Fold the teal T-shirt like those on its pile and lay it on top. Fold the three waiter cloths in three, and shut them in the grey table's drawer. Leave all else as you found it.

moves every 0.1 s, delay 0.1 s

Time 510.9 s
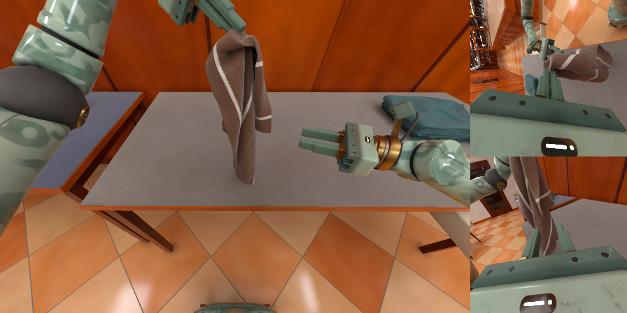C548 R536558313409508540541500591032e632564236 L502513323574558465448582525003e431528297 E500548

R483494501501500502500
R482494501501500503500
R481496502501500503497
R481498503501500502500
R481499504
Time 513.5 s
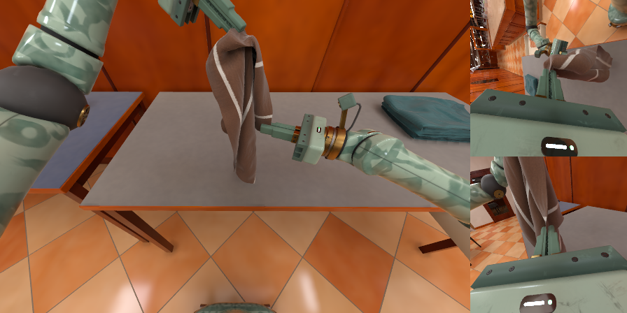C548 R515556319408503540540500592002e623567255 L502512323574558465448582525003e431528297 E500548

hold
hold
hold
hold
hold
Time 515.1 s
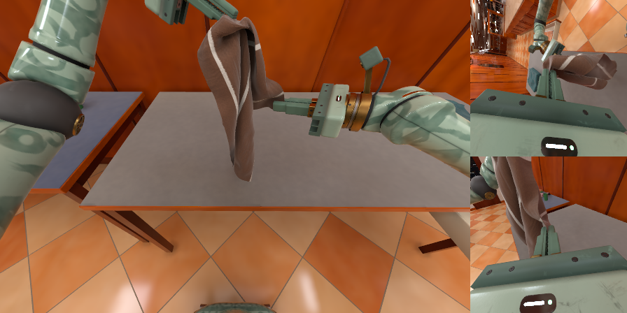C548 R523543326414519547545486588002e626553259 L499508325585544471454589501003e424534297 E500548

R509478510503505490500 L494495503491491495500
R509477511503505489500 L494495504491490494500
R508477511503505489500 L494495504491490494500
R508477511503504488500 L494496504490490494500
R507477512503505488500 L495496504490490494500
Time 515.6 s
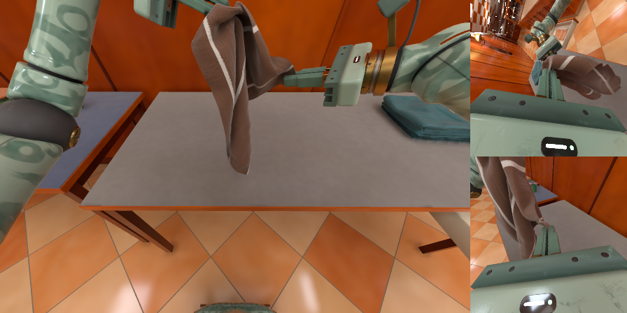C548 R527532332423532555548473583002e624543265 L496506328593531479465591479003e418541295 E500548

R507476513504505488500 L495497505489490494500
R505476512504505488500 L495498505489489494500
R505477512504505487500 L495498505489489493500
R503478513503506487500 L496498505489489493500
R502478513503506487500 L496499506489489493500
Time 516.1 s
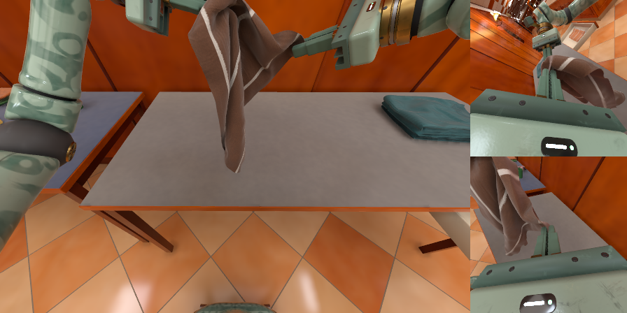C548 R530520338437545563547457577002e618532273 L493505331598518493481588456003e412549293 E500548

R501479513504505487500 L497499506489488494500
R500479513504505487500 L498499506489488494500
R499479513504506487500 L498499506489488493500
R498480513504506487500 L498501506489489493500
R496481513504505487500 L498502506489489493500
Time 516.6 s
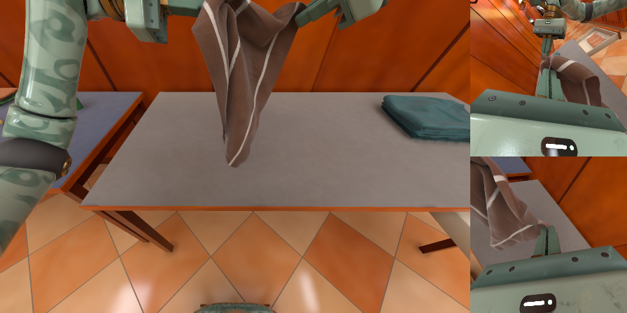C548 R531510346455553572542442570002e608519279 L492505334599507511502578437002e407555289 E500548

R496482513504505487500 L499504507489489494500
R495482513504505487500 L499505507489489494500
R494482513504505487500 L499507507490489494500
R492484512504505488500 L499508506490489494500
R491485511504505488500 L499508507490489494500
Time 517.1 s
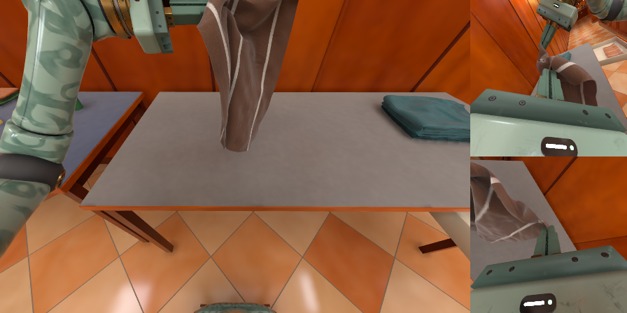C548 R528501353474557578533429563002e595508283 L492508338595501530523563426002e403560286 E500548

R491485511503505489500 L499508507490490494500
R491486511503505489500 L499509507491491494500
R490487511503504490500 L499510506491491495500
R490488510503504490500 L499510506492491495500
R490489509504504490500 L499510506492491496500
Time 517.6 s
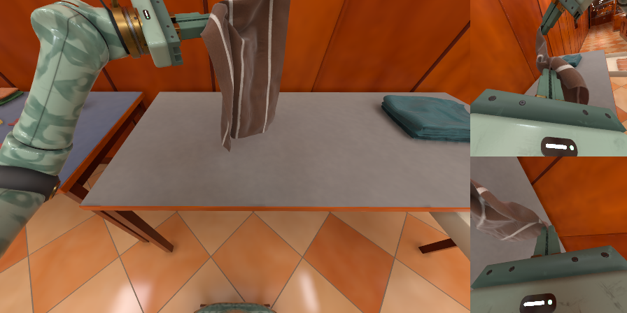C548 R523494359492557582523421557002e581500285 L491513342589498546542547422002e400563283 E500548

R490490508504504491500 L500510506492492496500
R490490508503503492500 L500509506493493496500
R491491508502503492500 L500509505493493496500
R491493507502503492500 L500508505494493496500
R491493506503502493500 L500508504494494497500
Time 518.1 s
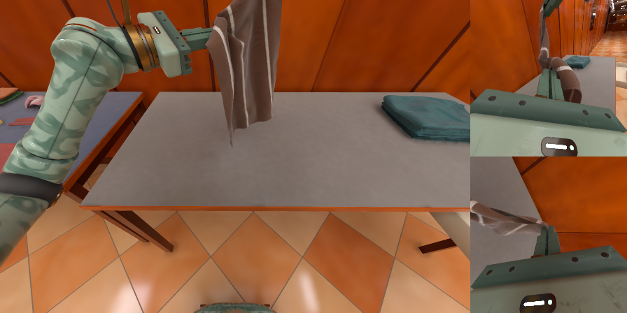C548 R518489365507553585512415552002e568496286 L491519345581499559556532424002e402567282 E500548

R492493505502502494500 L500508504495495497500
R494494505502502495500 L499506503496495498523
L499504501497497499500
R499498500
hold
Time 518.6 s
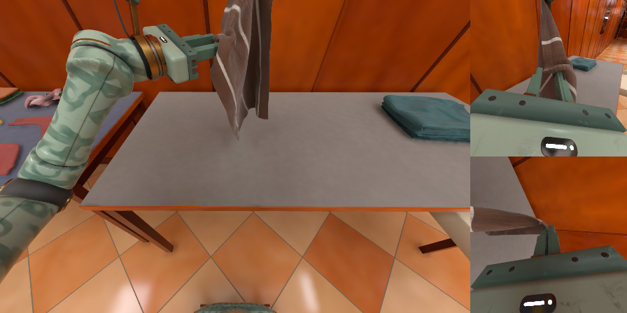C548 R515487367513550586507413550002e561495285 L491522347577500564562525426025e404569282 E500548

L500500499
L498503496499499499500
L496507493498497498500
L494511490497496498503
L493514488496496498504
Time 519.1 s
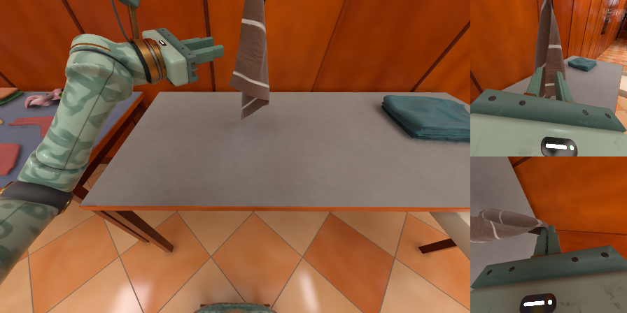C548 R515487367513550586507413550002e561495285 L490524345575500566564523427025e403572280 E500548

L491515487495495497500
L490517486494494497500
L490518485494494497500
L490519484494494497504
L490519484495495497500
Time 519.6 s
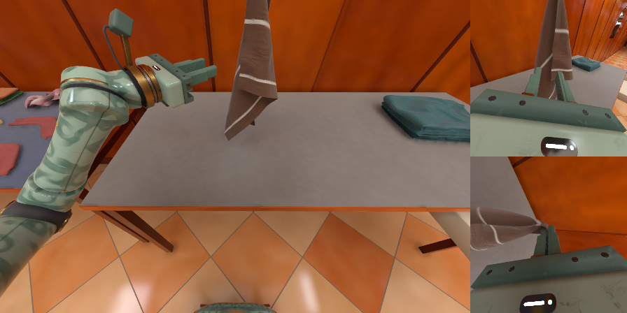C548 R515487367513550586507413550002e561495285 L485533338569503573572512432034e400580272 E500548

L491518485495495497500
L491516486495495497500
L492514487495495497500
L493512490496496498500
L495510492497497499503
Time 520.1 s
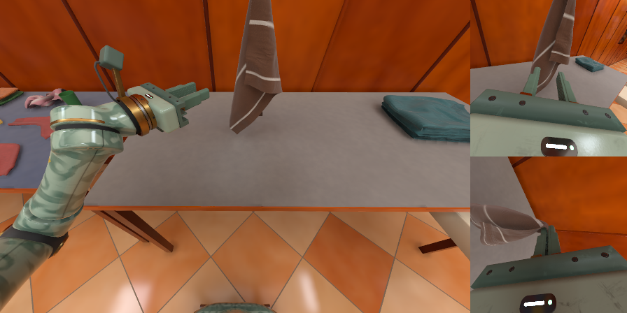C548 R515487367513550586507413550002e561495285 L480541331562507578578502438033e399587264 E500548

L497505495498498499500
hold
L501499499
hold
hold
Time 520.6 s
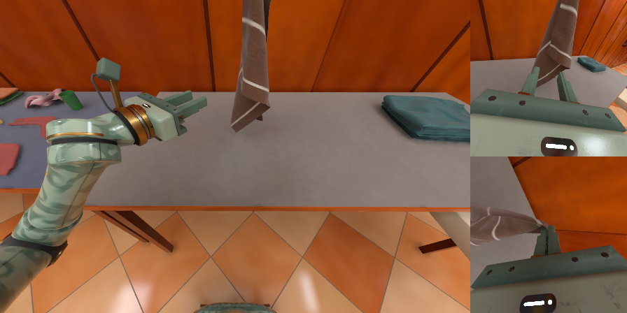C548 R515487367513550586507413550002e561495285 L479544330560508579580500440036e399589263 E500548

hold
hold
hold
hold
hold
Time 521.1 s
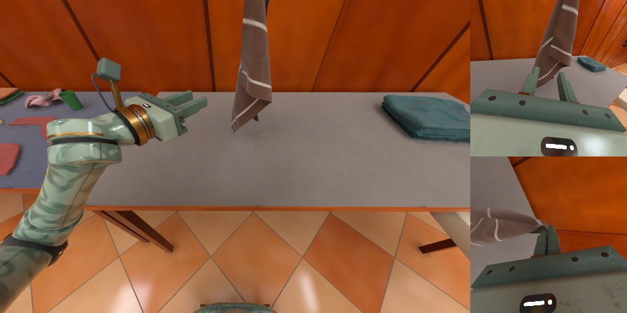C548 R515487367513550586507413550002e561495285 L479544330560508579580500440036e399589263 E500548

hold
hold
hold
hold
hold
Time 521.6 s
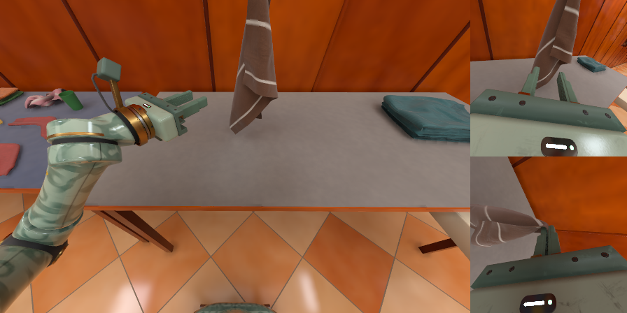C548 R515487367513550586507413550002e561495285 L479544330560508579580500440036e399589263 E500548

hold
hold
hold
hold
hold
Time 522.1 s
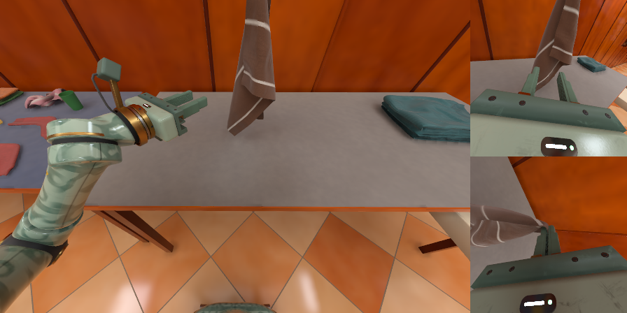C548 R515487367513550586507413550002e561495285 L479544330560508579580500440036e399589263 E500548

hold
hold
hold
hold
hold
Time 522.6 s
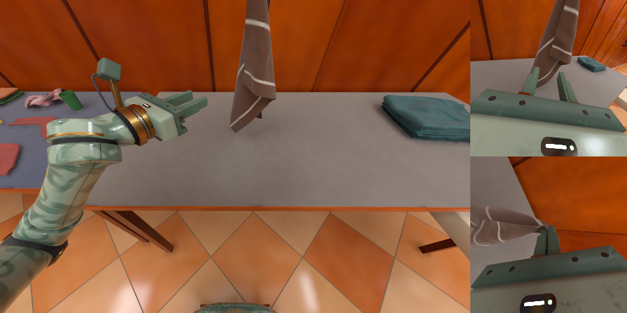C548 R515487367513550586507413550002e561495285 L479544330560508579580500440036e399589263 E500548

hold
hold
hold
hold
hold
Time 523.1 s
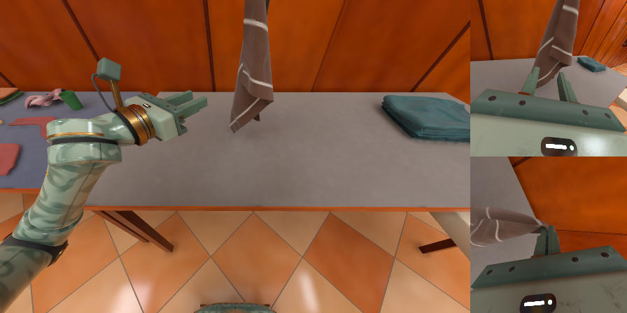C548 R515487367513550586507413550002e561495285 L479544330560508579580500440036e399589263 E500548

hold
hold
hold
hold
hold
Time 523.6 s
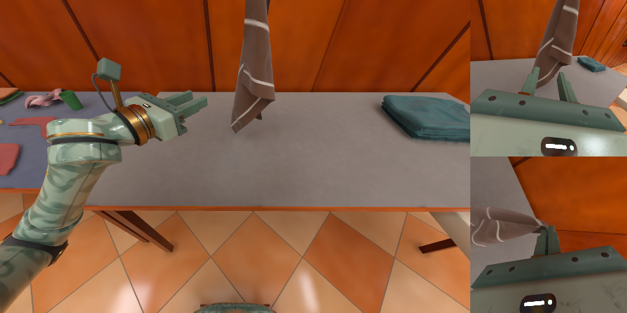C548 R515487367513550586507413550002e561495285 L479544330560508579580500440036e399589263 E500548

hold
hold
hold
hold
hold
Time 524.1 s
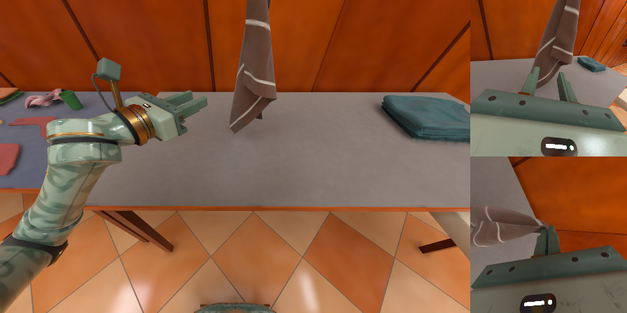C548 R515487367513550586507413550002e561495285 L479544330560508579580500440036e399589263 E500548

hold
hold
hold
hold
hold
R500499497 L500501499500502500500
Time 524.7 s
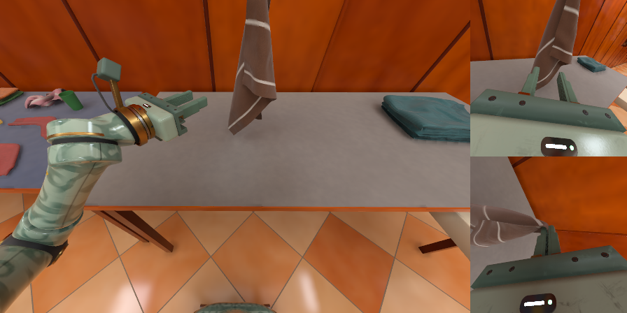C548 R515487367513550586507413550002e561495285 L479544330560508579580500440036e399589263 E500548

R499499496 L500502499501505500500
R500499494 L499503500501507500500
R500499493 L498503500501507500500
R500499492 L499503499500508499500
R500499492 L500503499500510499500
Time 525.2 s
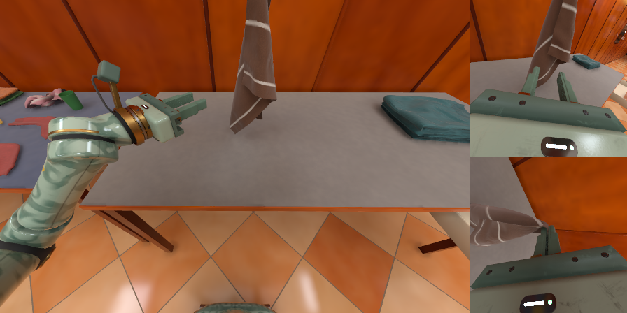C548 R515487365513550586507413549002e563494285 L479545330568507573573500432036e393586260 E500548

R500499491 L499504499501511499500
R500500491 L499504499501511499500
R500500490 L500505499501512499500
R501499489 L500505499501513500500e486483498
R500499489 L500505500501513500500e489485499
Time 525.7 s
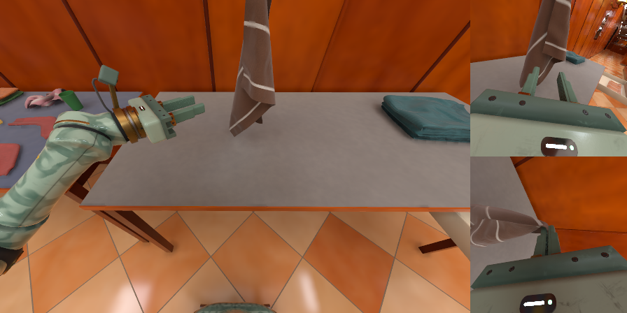C548 R515487360513550586507413549002e566493284 L479547330581505558558500419036e384578258 E500548

R500499489 L500505500501513499500
R500500489 L500505500501513499500
R500500489 L500505500500513499500
R500499489 L503504501500513499500
R500499489 L505505502501513499500
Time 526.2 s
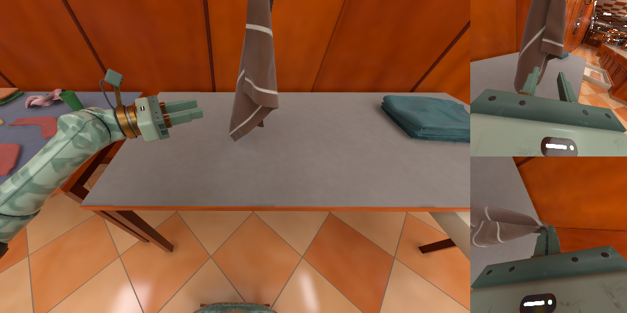C548 R515487355513550586507413549002e568492283 L478551330592503538538500408036e385578260 E500548

R500499489 L508504505501512499500
R500500490 L510504507500511499500
R501499491 L511504508500511499500
R500499492 L511504508500510499500
R500499492 L511504509500509500500
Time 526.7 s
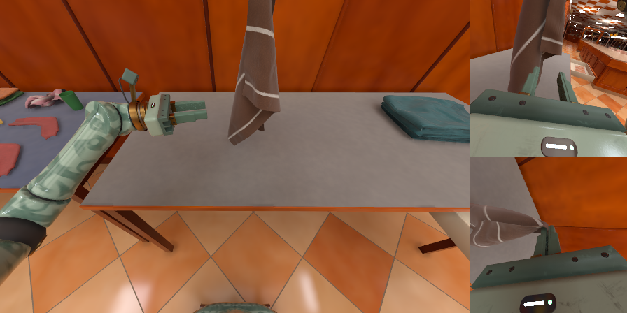C548 R515487350513550586507413549002e570491282 L483553334599500517517500401036e395581268 E500548

R500499492 L510503508500508500500
R500499493 L508502507500507500500
R500499495 L507502505500505500500
L504501503500503500500
hold
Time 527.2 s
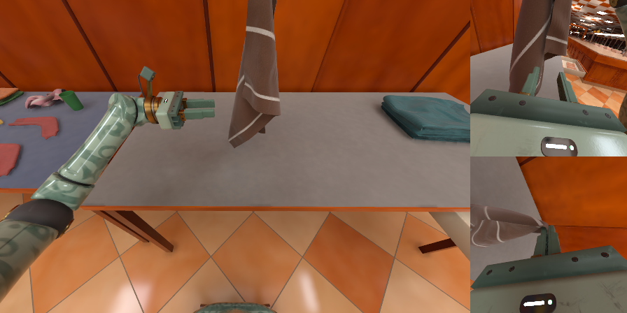C548 R515487347513550586507413549002e571490281 L487555338600500506506500400036e402580274 E500548

hold
hold
hold
hold
hold
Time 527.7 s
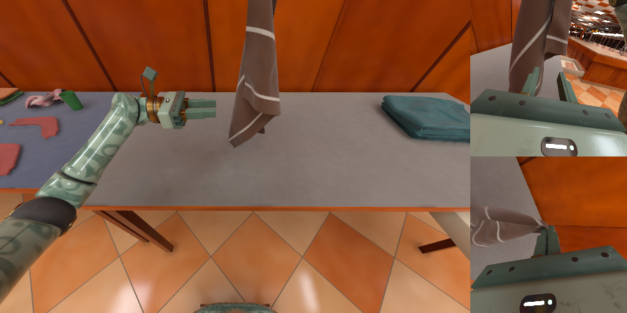C548 R515487347513550586507413549002e571490281 L487555338600500505505500400036e402580274 E500548

hold
hold
hold
hold
hold
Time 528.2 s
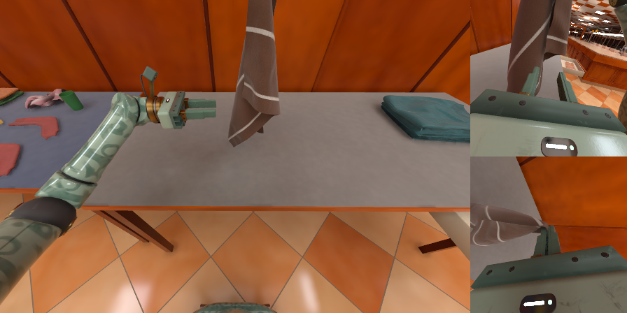C548 R515487347513550586507413549002e571490281 L487555338600500505505500400036e402580274 E500548

hold
hold
hold
hold
hold
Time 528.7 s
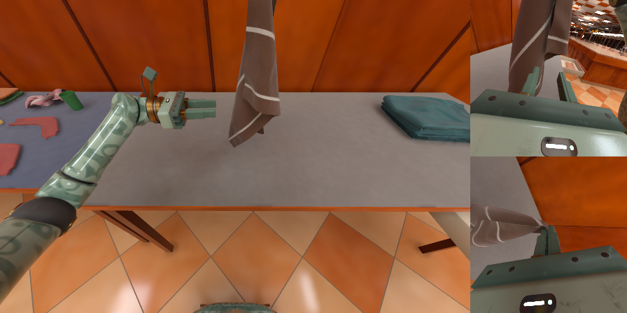C548 R515487347513550586507413549002e571490281 L487555338600500505505500400036e402580274 E500548

hold
hold
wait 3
L503500498
L505500497
L507501495
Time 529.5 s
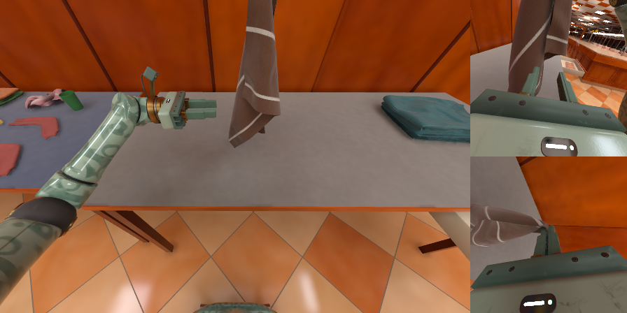C548 R515487347513550586507413549002e571490281 L488555337600500505505500400036e403580274 E500548

L508501494
L510501494
L511501495
L511501495
L512501495
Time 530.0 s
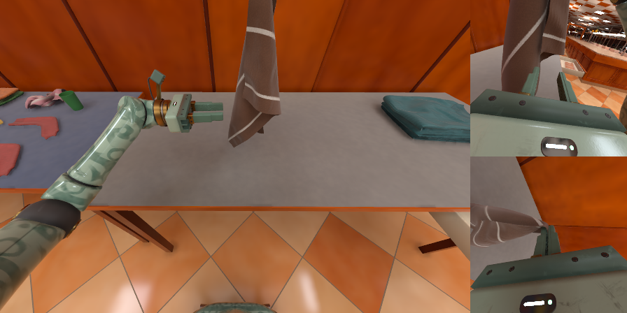C548 R515487347513550586507413549002e571490281 L494556335600500505505500400036e404582274 E500548

L513501495
L514500496
L514500497
L515499498
L517499499
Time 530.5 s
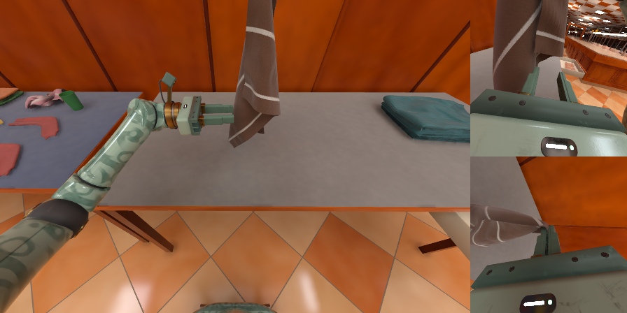C548 R515487347513550586507413549002e571490281 L500556333600500505505500400036e408583275 E500548

L518499499
L517500500
L516500500
L512500501
L508499502
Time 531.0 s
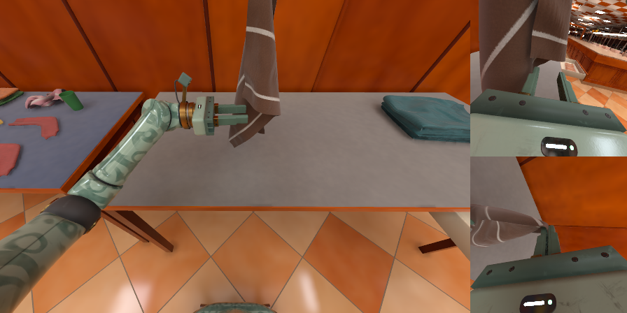C548 R515487347513550586507413549002e571490281 L509556334600500505505500400036e413583278 E500548

L505498504
L503499506
L501499508
L500498509
L500498509
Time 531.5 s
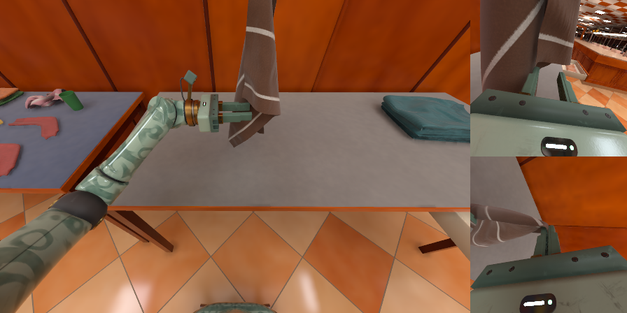C548 R515487347513550586507413549002e571490281 L510556337600500505505500400036e416582280 E500548

L500499508
L500499505
hold
hold
hold
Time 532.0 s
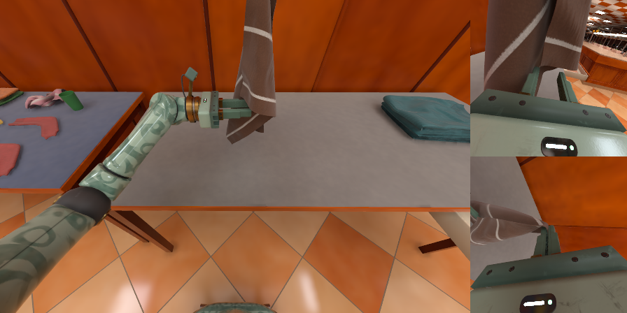C548 R515487347513550586507413549002e571490281 L510556340600500505505500400036e417581281 E500548

hold
hold
hold
hold
hold
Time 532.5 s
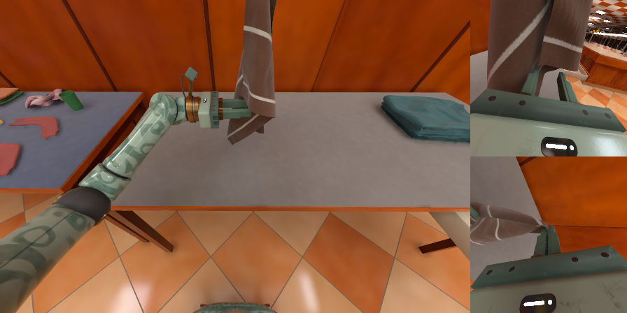C548 R515487347513550586507413549002e571490281 L510556340600500505505500400036e417581281 E500548

hold
hold
hold
hold
hold
hold
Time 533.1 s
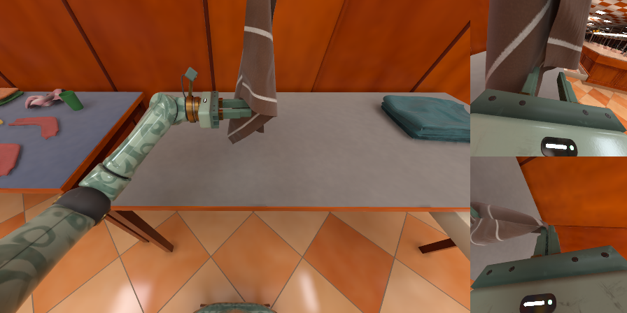C548 R515487347513550586507413549002e571490281 L510556340600500505505500400036e417581281 E500548

hold
hold
hold
hold
hold
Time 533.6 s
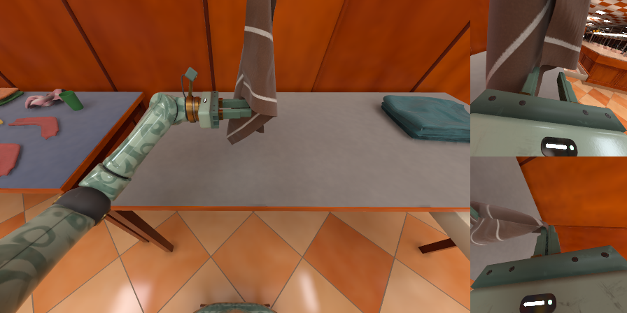C548 R515487347513550586507413549002e571490281 L510556340600500505505500400036e417581281 E500548

hold
hold
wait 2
L499499498500500500506
L497499497500500500513
L495498496e493499499
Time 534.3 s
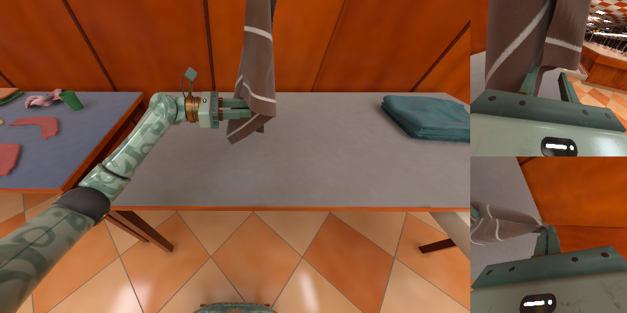C548 R515487347513550586507413549002e571490281 L510556339600500505505500400049e417581281 E500548

L495498496500500500507e493499499
L495499497e494499498
L496498497
L498496497
L499494499
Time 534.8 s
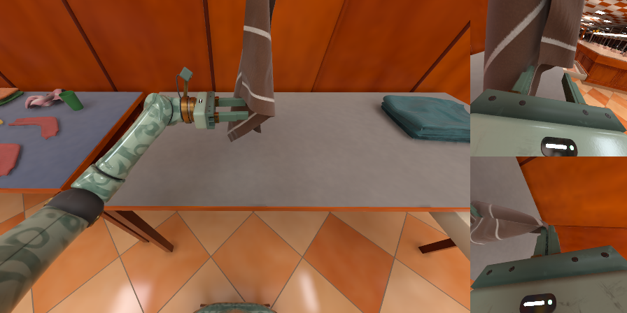C548 R515487347513550586507413549002e571490281 L507555338600500505505500400056e414581280 E500548

L499492500
L499492500
R500499498 L500492499
L500492499
L500492499
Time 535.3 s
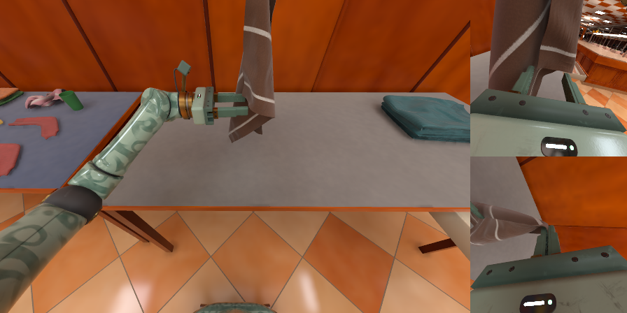C548 R515487347513550586507413549002e571490281 L507551338600500505505500400056e413579281 E500548

L499492499
L499492499
L499492499
hold
hold
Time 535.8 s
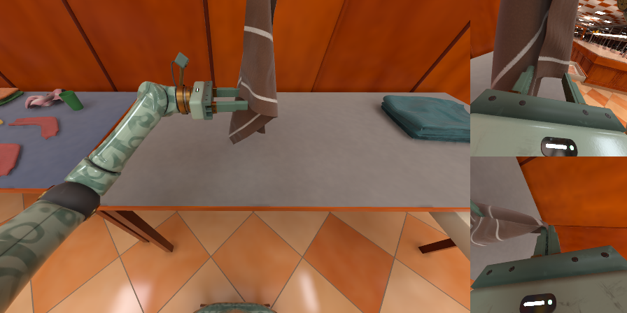C548 R515487347513550586507413549002e571490281 L507548338600500505505500400056e413577282 E500548

hold
hold
hold
hold
hold
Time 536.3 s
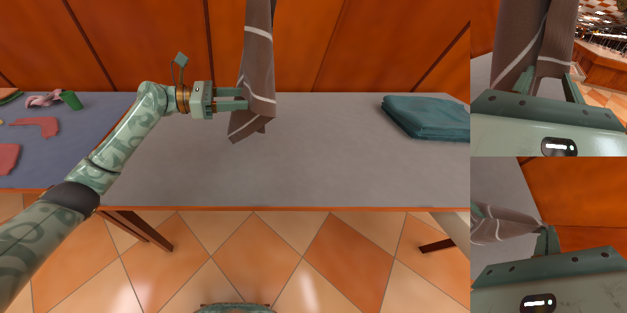C548 R515487347513550586507413549002e571490281 L507548338600500505505500400056e413577282 E500548

hold
hold
hold
hold
hold
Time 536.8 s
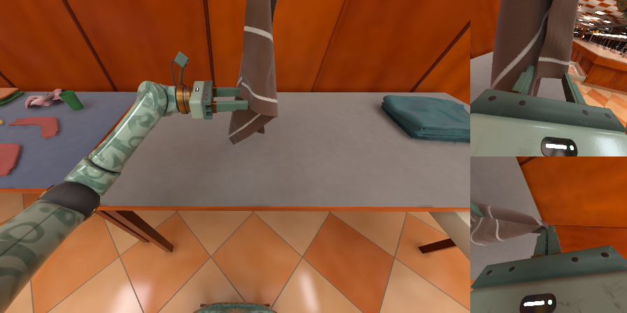C548 R515487347513550586507413549002e571490281 L507548338600500505505500400056e413577282 E500548

hold
hold
hold
L500499501501500500488
L499499502501500500476
L499499502500500500500
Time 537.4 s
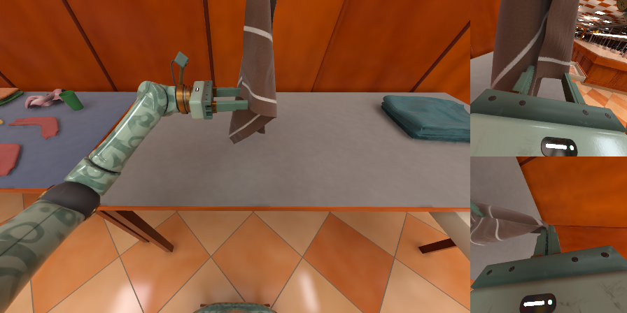C548 R515487347513550586507413549002e571490281 L507548338600500505505500400033e413577282 E500548

L499499502500500500488
L499499502
L499499501500500500489
L499500501
hold
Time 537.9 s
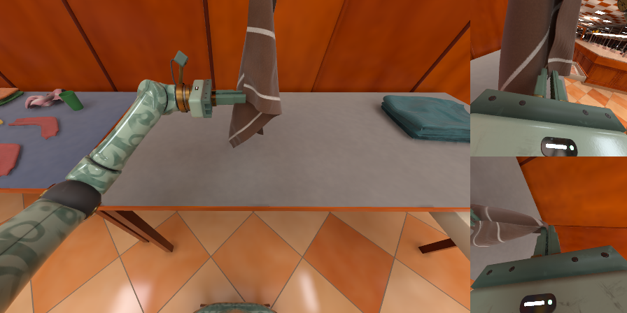C548 R515487347513550586507413549002e571490281 L506548339600500505505500400009e414577283 E500548

hold
hold
L500499499500500500495
hold
hold
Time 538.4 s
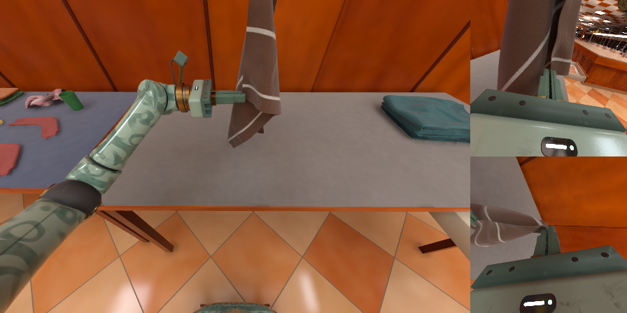C548 R515487347513550586507413549002e571490281 L506548340600500505505500400002e414577283 E500548

hold
hold
hold
hold
hold
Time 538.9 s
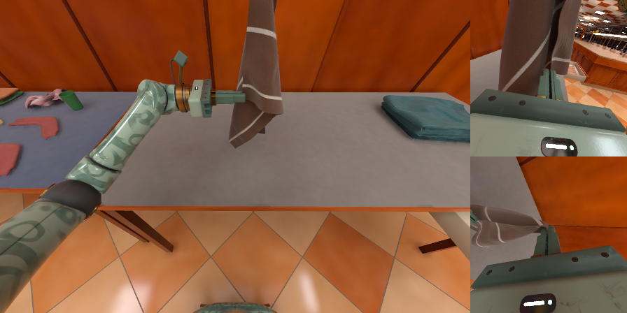C548 R515487347513550586507413549002e571490281 L506548340600500505505500400002e414577283 E500548

hold
hold
hold
hold
hold
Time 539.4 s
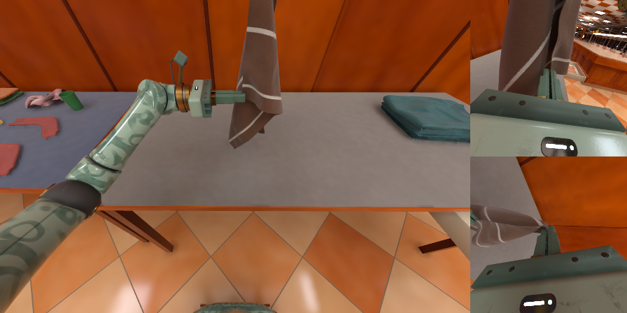C548 R515487347513550586507413549002e571490281 L506548340600500505505500400002e414577283 E500548

hold
hold
hold
hold
hold
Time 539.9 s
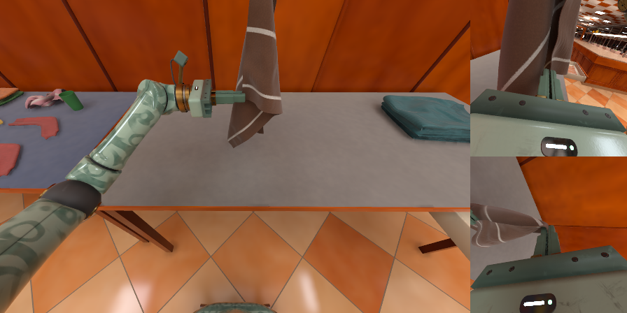C548 R515487347513550586507413549002e571490281 L506548340600500505505500400002e414577283 E500548

hold
hold
hold
hold
hold
